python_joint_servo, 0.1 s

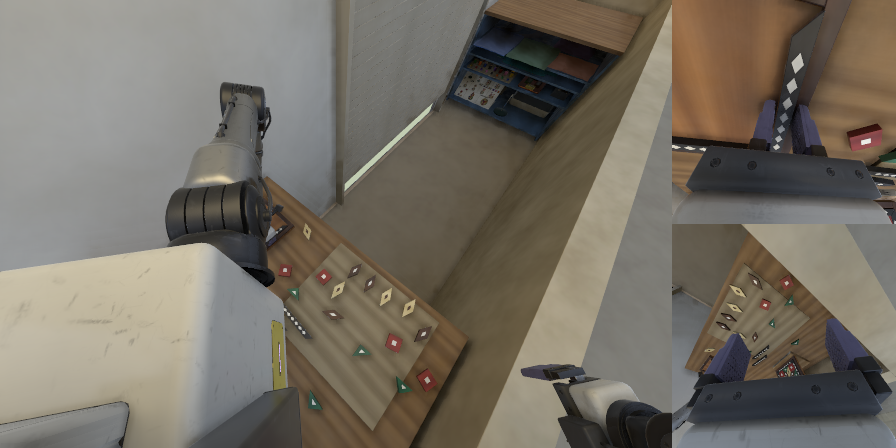R joints 84 29 -79 107 88 -99 78, 480 -80 1244, 0 0 -100, 0 -100 0, 94. L joints -1 82 -102 112 -25 -32 -30, -36 470 851, 1 0 -100, 61 -80 0, 24. Torso joints 538. Base. Camera 170 63 1668, 8 46 -88, 99 -16 0
right.servo_j([1.471, 0.504, -1.384, 1.875, 1.528, -1.729, 1.360])
right.gripper.move(0.094)
left.servo_j([-0.020, 1.437, -1.773, 1.949, -0.435, -0.558, -0.517])
left.gripper.move(0.024)
torso.move(0.538)
base.move(0.000, 0.000, 0.000)

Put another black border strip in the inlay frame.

left.servo_j([-0.021, 1.452, -1.773, 1.967, -0.436, -0.562, -0.520])
